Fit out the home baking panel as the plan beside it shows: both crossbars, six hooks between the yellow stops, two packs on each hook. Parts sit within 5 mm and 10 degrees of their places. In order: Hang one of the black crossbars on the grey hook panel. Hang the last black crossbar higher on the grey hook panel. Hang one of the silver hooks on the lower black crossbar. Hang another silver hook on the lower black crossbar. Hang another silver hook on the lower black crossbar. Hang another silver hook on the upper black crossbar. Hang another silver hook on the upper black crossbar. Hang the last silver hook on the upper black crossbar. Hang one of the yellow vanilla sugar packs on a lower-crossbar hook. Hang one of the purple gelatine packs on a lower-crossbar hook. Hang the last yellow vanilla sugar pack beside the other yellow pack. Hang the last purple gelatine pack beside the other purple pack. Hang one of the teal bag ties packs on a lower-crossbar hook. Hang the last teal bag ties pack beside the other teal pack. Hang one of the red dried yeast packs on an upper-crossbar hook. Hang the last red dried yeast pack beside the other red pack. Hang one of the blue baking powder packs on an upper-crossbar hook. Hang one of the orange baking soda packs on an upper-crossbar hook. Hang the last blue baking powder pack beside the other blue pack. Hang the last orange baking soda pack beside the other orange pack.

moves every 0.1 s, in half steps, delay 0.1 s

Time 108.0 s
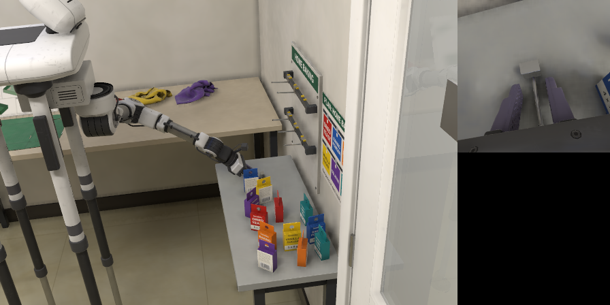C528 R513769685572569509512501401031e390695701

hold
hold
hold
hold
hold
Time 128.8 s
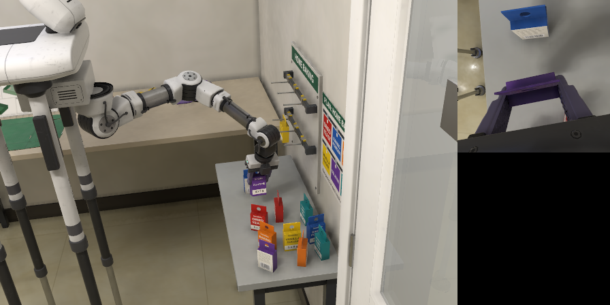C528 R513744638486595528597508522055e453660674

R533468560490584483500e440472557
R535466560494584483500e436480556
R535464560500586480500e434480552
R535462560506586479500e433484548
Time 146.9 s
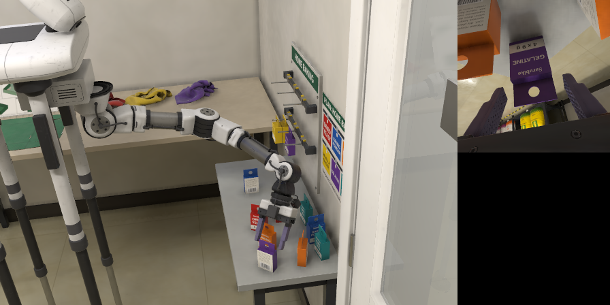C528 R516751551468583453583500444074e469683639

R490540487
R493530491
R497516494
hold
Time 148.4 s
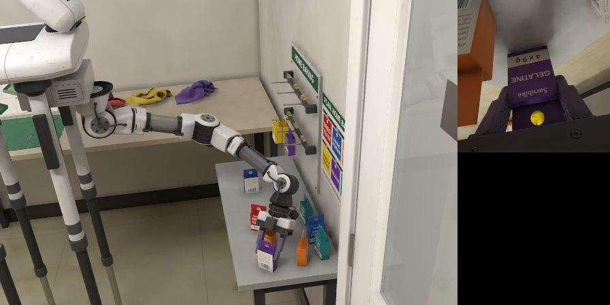C528 R514759549468583453583500444055e468688636

R502424500e508456515
R500406504502500500500e508444519
R502398518506492499500e504436534
R504406538510482501500e497436547
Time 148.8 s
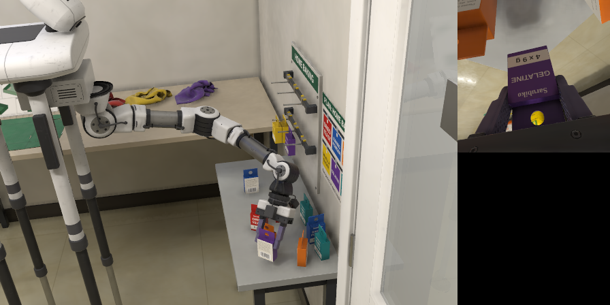C528 R514745549469583454583500444055e469680639

R510428567518468502500e489436560
R515452591522456501500e480436571
R518476605524448501500e473442578
R517490611524444501500e467448574
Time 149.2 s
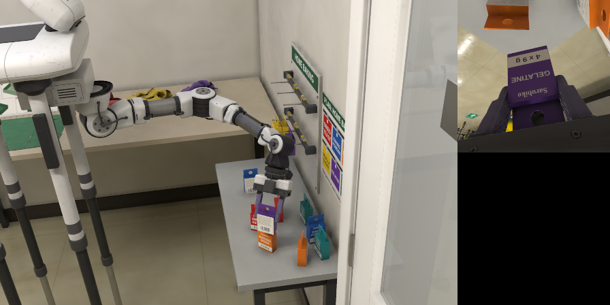C528 R516730561478588458593506463055e467667652

R517496613524442499500e462446569
R519496612522442497500e459444563
R517498613518440496500e457450560
R519494612515440494500e454450556
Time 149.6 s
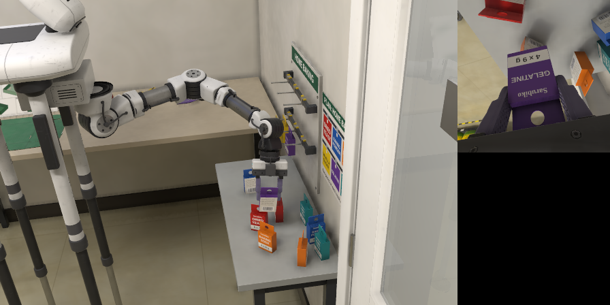C528 R519728585494594467600508505055e459656666

R517496613513440492500e452454552
R519496612511440491500e451456546
R519496612507438489500e449458544
R519494612505438487500e448460540
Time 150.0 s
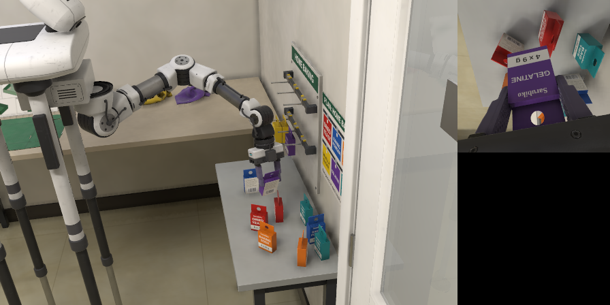C528 R523727608511597478588500547055e448646677

R517492613502440486500e450464536
R517494613500440486500e451468532
R519494612496440484500
R517494613494440481500e448504540
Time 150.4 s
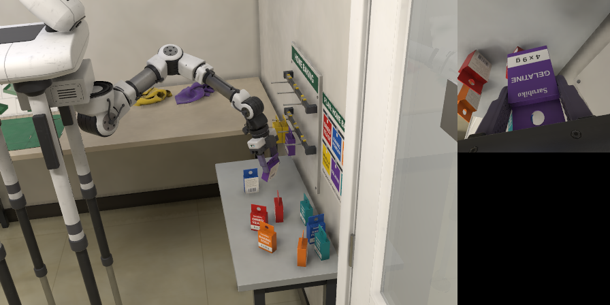C528 R526726632529595488560492580055e438638684

R517492613491440479500e445514543
R519492611489442477500e448510536
R519492607487446477500e453506530
R516492601487450479500e461508525
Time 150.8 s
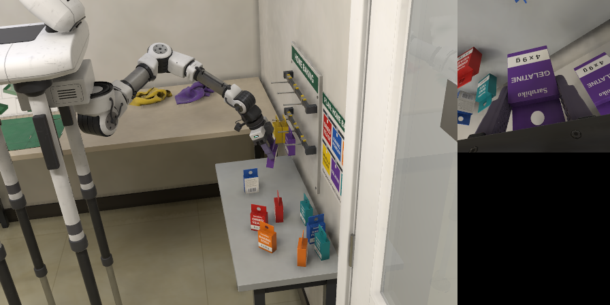C528 R530725655545589499520491598055e427639692

R512494581488460483500e468510520
R509494555490474487500e476510515
R505498528495486493500e489506507
hold
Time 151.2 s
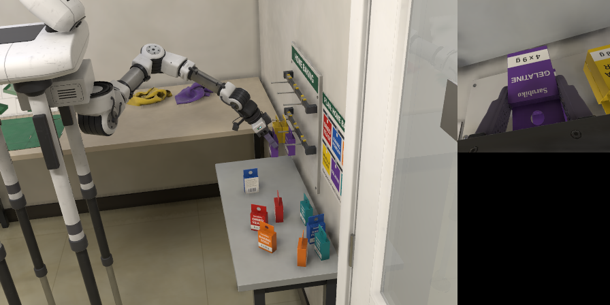C528 R532723672555583506491499600055e419641696

R500500500
hold
R500500500
R510500501
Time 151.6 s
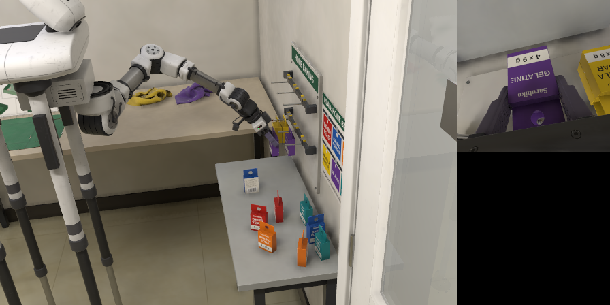C528 R532723674556582507488500599055e419641697

R522500501500500498500
R530500502
R532500502
R529502503
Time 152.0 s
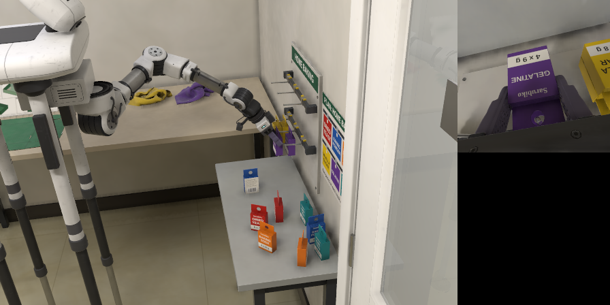C528 R537723674557582507488500599055e421643696

R522508501
R514506500
hold
hold
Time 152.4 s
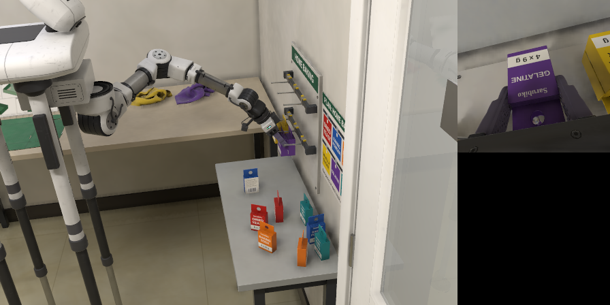C528 R541724674557582507488500599055e425646695

hold
R500500502500500500519
hold
hold
hold
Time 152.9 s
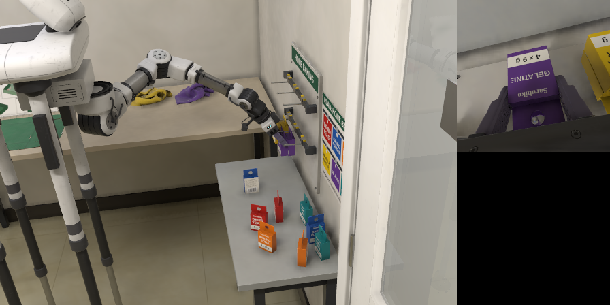C528 R541724675557582507488500599055e425646695

hold
hold
hold
hold
R477496497e486484504
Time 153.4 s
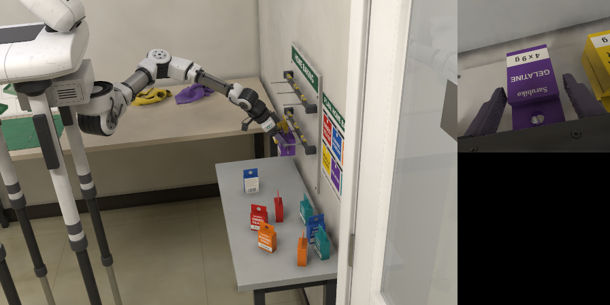C528 R541724674557582507488500599074e425646695

R455494493e465474512
R436492487e456472515
R434496474e461478513
R460506450e488492503
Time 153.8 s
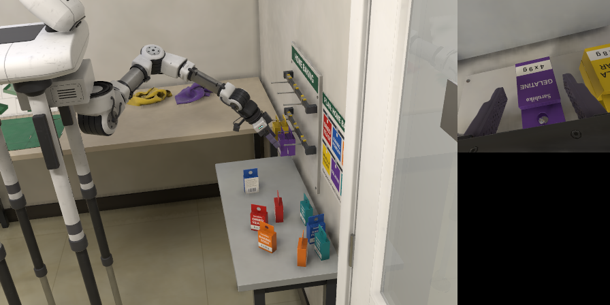C528 R531723672557582507488500599074e420642696

R492516429500498500500e523506491
R517524409e556520477
R529530402500496502500e573526467
R534532397e578532461
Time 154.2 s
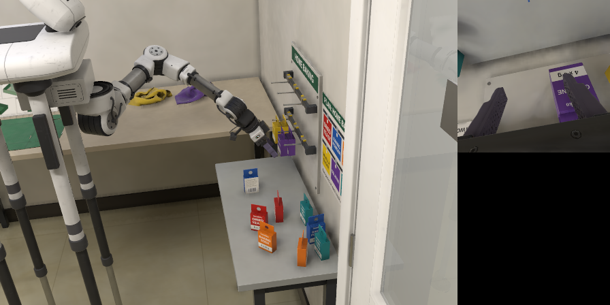C528 R531727657557582507487500599074e423642695

R534530397500496500500e579536454
R534530399500496500500e576534449
R534530397e578532440
R534530399500498500500e573536437
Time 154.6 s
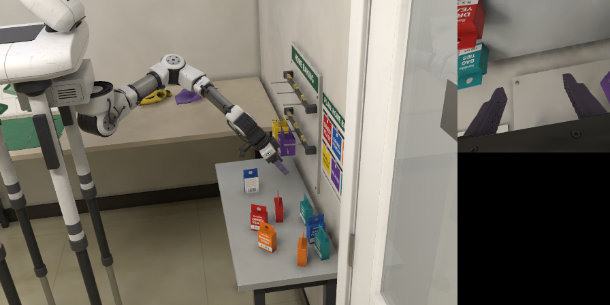C528 R538733636557582509484500599074e439649686

R534530397500496500500e570538431
R533530401e564532428
R531526408500498500500
R524520429
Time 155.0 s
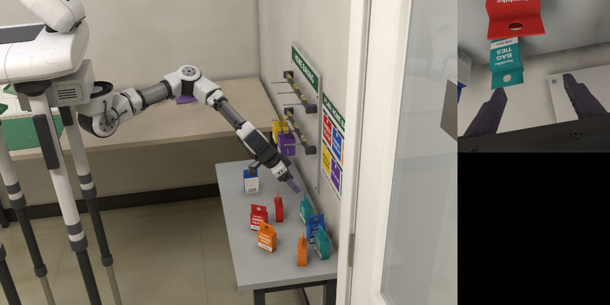C528 R546739615556582510482500598074e454656673

R516512448500498500500
R507508475
hold
hold
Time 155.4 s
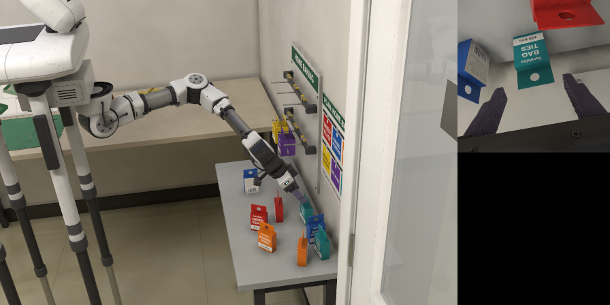C528 R549742606556582511481500598074e460661664

hold
R506514501
R514530502e507516489
R517546504
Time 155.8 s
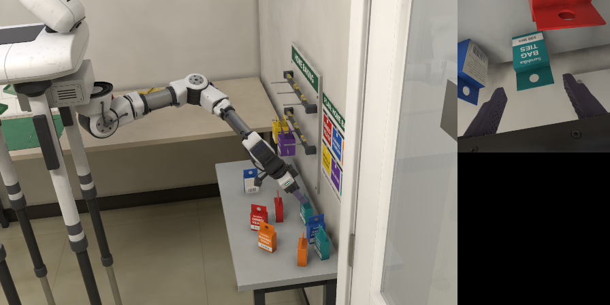C528 R549744606556582511481500598074e460661664

R519548504
R516550502
R518548502e508526481
R514540502e508524483
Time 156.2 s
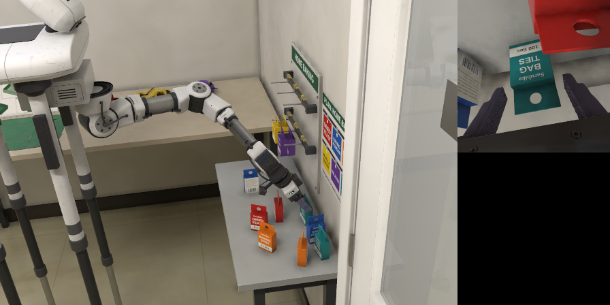C528 R553754607556582511481500598074e462668661

R510528501e503518490
R504516502
hold
R500502500
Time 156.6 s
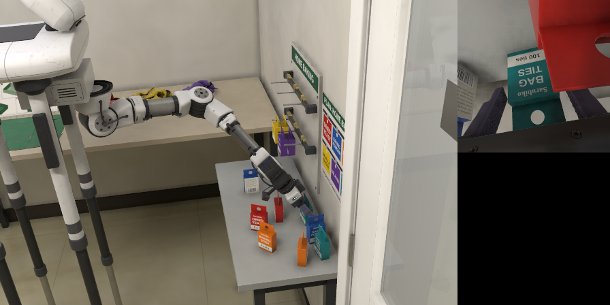C528 R555759607556582511481500598074e463671658

R500500500500500500479
R500500500
hold
hold
hold
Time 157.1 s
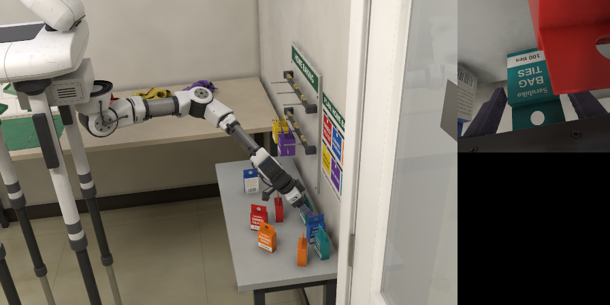C528 R555759607556582511481500598069e463672658

hold
hold
R500500500500500500497
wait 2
R500480500
R497460504
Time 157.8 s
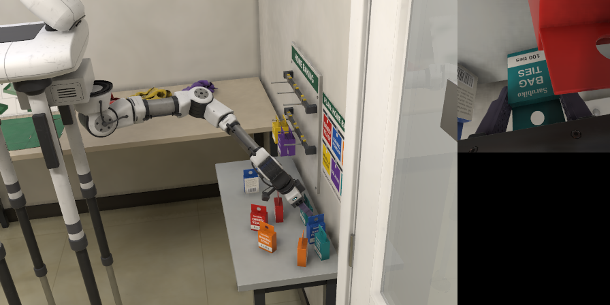C528 R555759607556582511481500598055e463672658

R486444520e487458530
R474442539500502500500e477450547
R462442557500504500500
R454446568
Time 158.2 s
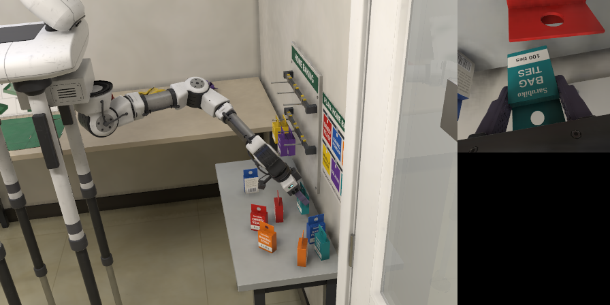C528 R551748613556582510482500598055e460664664

R450444574500504500500e442448573
R448446575500504502500e438444568
R450444574500504502500e433448564
R450446574500504500500e428446559
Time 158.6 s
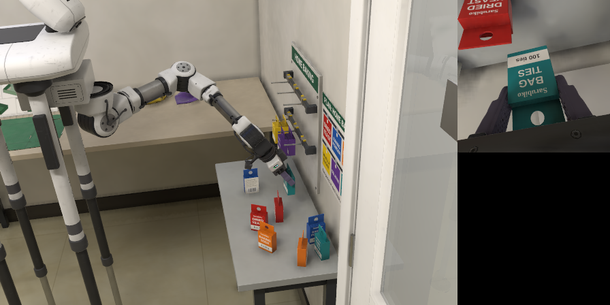C528 R541736627556582509484500599055e449654678

R452448572500504500500
R457452565500504500500
R478460553
R499472540500502500500
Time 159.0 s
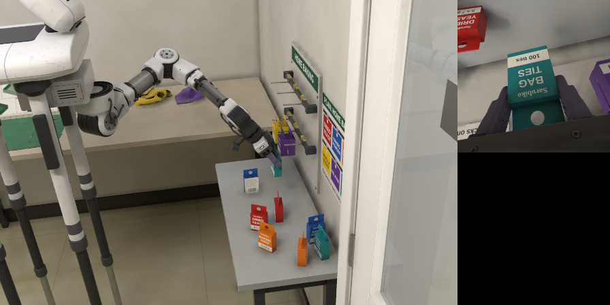C528 R531725642557582507488500599055e434644689

R521486524e502490496
R531494510
R525500503
hold
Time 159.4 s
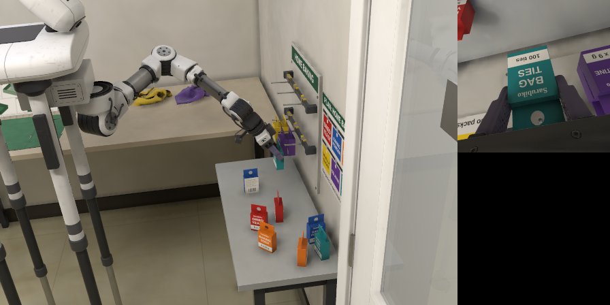C528 R535723646556582507488500599055e431641690

hold
hold
R514500500
R529500503
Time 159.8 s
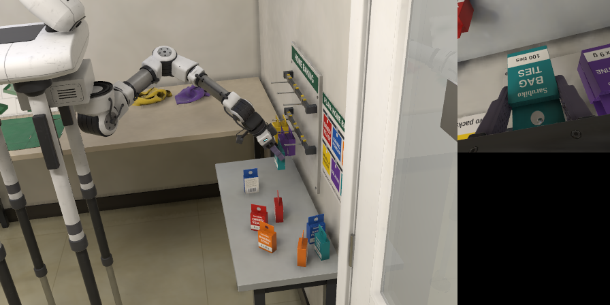C528 R536723646556582507488500599055e432642690

R537500504
R539500503e522508485
R545502505500502498500e524508483
R549504504
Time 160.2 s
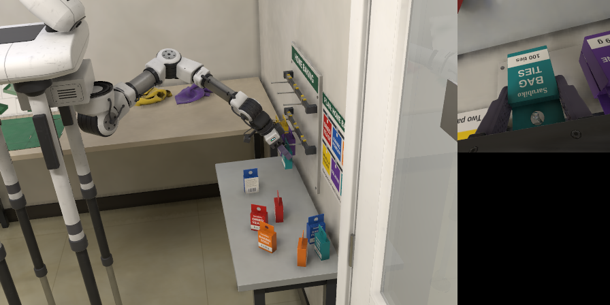C528 R542723647556582507488500599055e436644687

R543506505500500500500
R532508502
R518506502
hold
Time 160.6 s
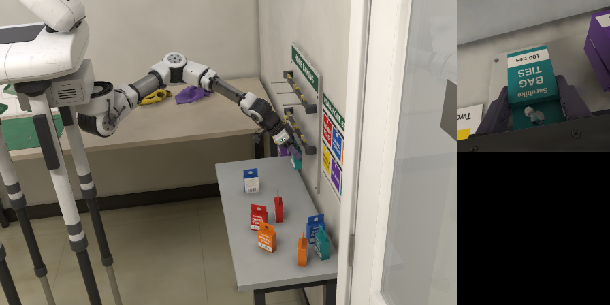C528 R551724648557582506489500599055e441647684

hold
hold
R500500500500500500519
hold
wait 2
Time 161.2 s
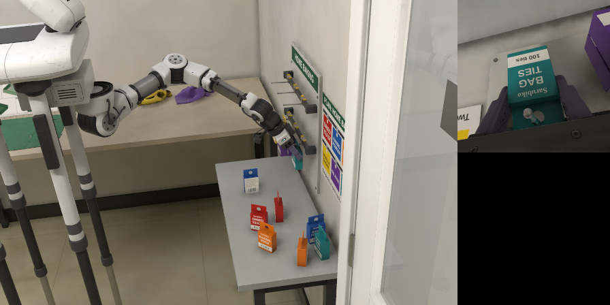C528 R552725648557582506489500599055e442648684

hold
hold
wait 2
R478496499
R451492494e470476520
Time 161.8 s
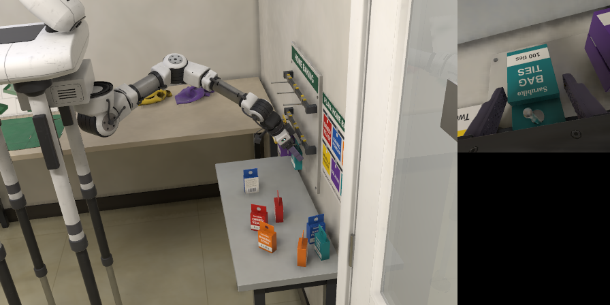C528 R552725648557582506489500599074e442648684

R425486483504508502500e460462523
R414486468512518503500e464456516
R420486441527538505500
R434488415539556507500e505472487
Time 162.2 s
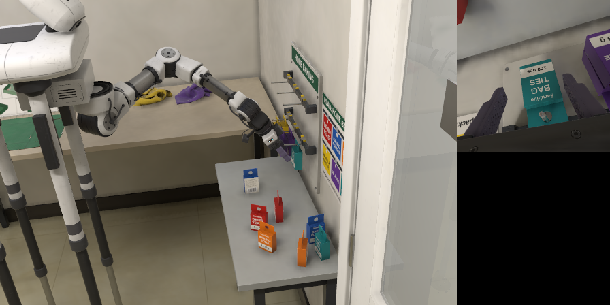C528 R539722644557582506494496600074e435641688

R446490400545568509500e522498481
R451492395548572510500e533502474
R460492398548572510500e542504465
R468494397548574510500e549494452
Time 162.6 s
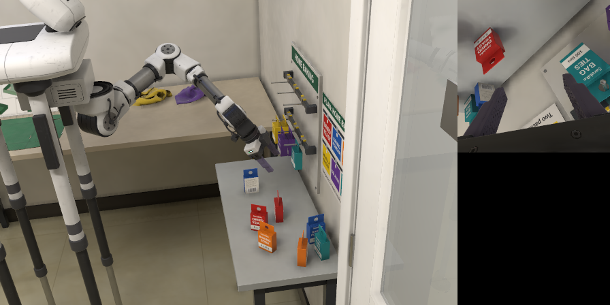C528 R527720625555584507538468587074e438638684

R478502402548574510500e554508447
R491506404548574510500
R505514409546574511500
R518520413544574511500
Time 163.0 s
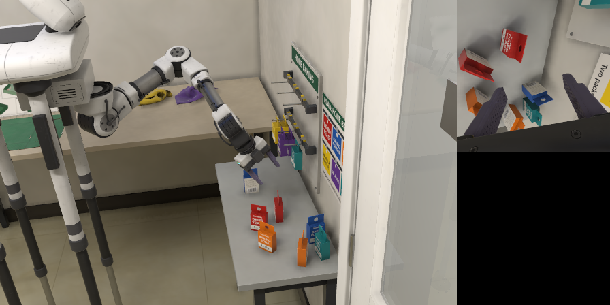C528 R522720604552585508576450541074e449638673

R532528418544576513500
R545532420544576513500e553506405
R557538423544576511500e549516404
R565542424542576511500e545530404
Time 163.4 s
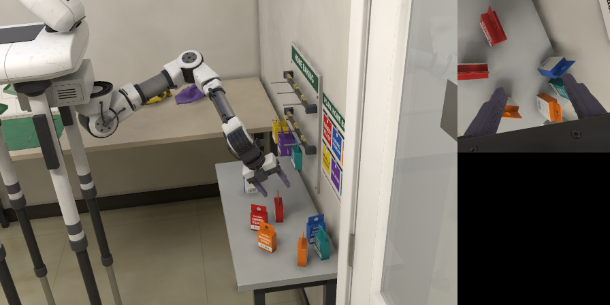C528 R528725587548587509587454479074e461638655

R570546425542578511500e541542403
R572544425540578511500e535546401
R570544429540576511500e529556402
R565542434536570512500e521556403
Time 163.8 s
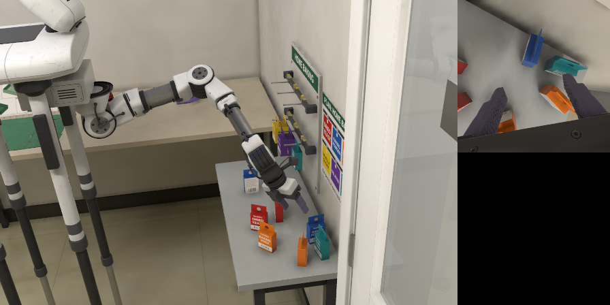C528 R542734571545589510563476426074e470646635

R552534447527556509500
R536522463519540506500
R520512483510522501500
hold
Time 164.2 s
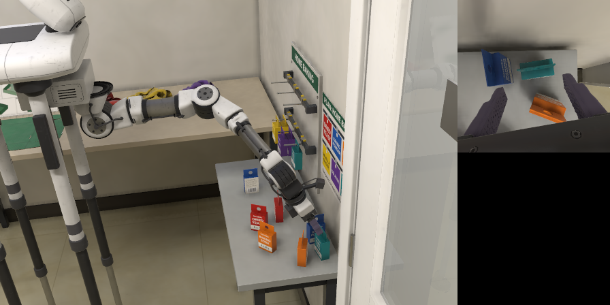C528 R553741561542590511531497405074e474656618

hold
hold
R506518501
R512540503500498500500
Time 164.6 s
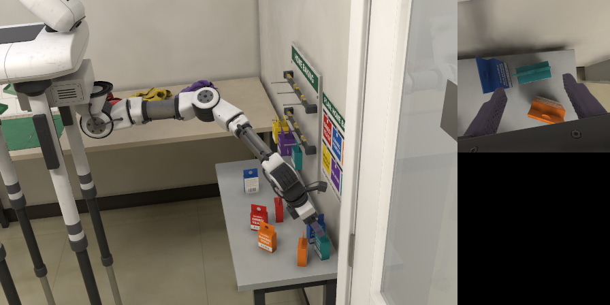C528 R554742559543590511525500403074e474657617

R515558504
R515560504
R513552505
R510540503e498528484
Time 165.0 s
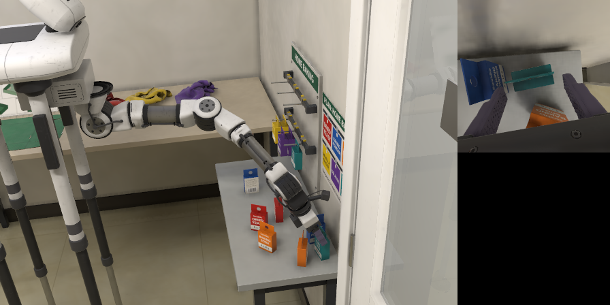C528 R557752560543590511526500403074e474665614

R506522501e499510488
hold
hold
R500500500500500500479
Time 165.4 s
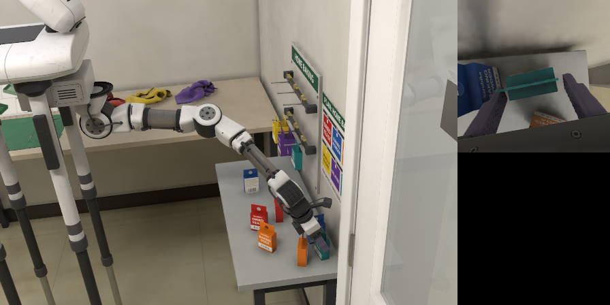C528 R558758561543590511526500403074e474669612

hold
hold
hold
hold
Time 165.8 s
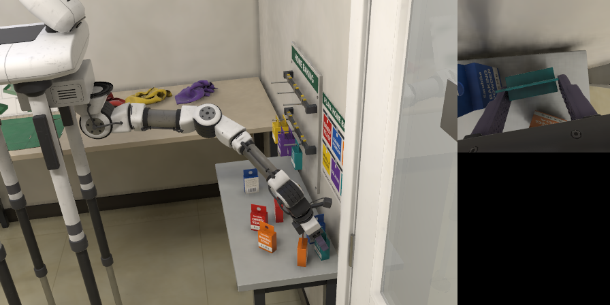C528 R558758561543590511526500403055e474669612

hold
R500498500500500500497
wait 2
R500500500
hold
R500498500
R500480500
R500456500
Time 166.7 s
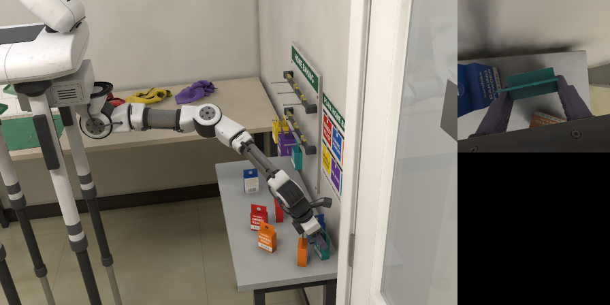C528 R558758561543590511526500403055e474669612

R500428500
R500410504e499442524
R493400513e498430532
R485402524500502502500e492424547
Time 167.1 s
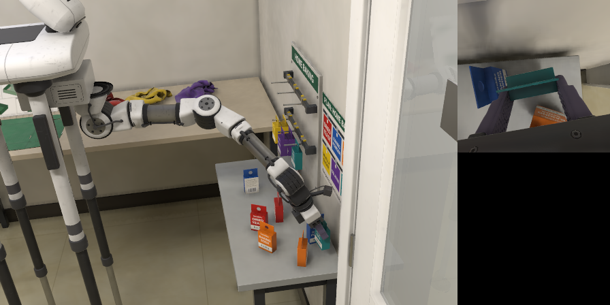C528 R558744561543590511526499403055e474661616

R471416544500504502500
R459434561500506500500
R451454576500508500500
R445468583500508500500e467444599
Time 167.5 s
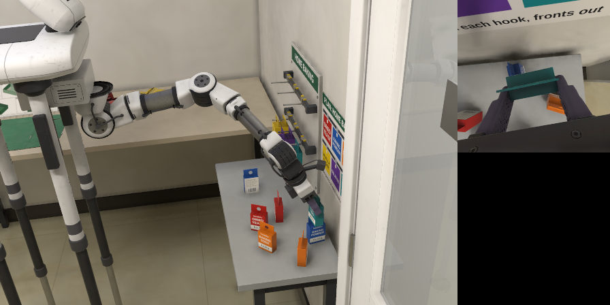C528 R554728567543590510524500403055e471646629

R444478587500508502500e464462601
R446482589500508502500e458478606
R453486592500508500500e454488604
R457488596500506500500e450504605
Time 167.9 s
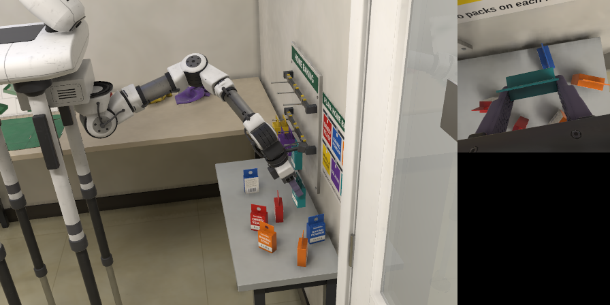C528 R541721586544590508517500402055e463637650

R465492599500506502500e447510599
R474494602e444502587
R482498605500502500500e444490571
R488502604500502500500e445492563
